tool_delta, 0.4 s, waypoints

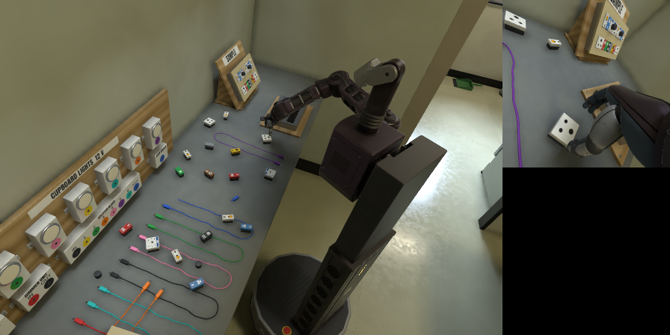R 181 945 1247, 1 100 0, -16 0 99, 56, tips 13 5 104, 20 73 105, 5 74 105, -8 34 56, -18 33 50. Base. Camera 1026, 7 70 71, 99 -10 0

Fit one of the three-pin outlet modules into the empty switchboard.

R504500545501501499501t500500500i500500500m500500500r500500500l500500500 B500500500
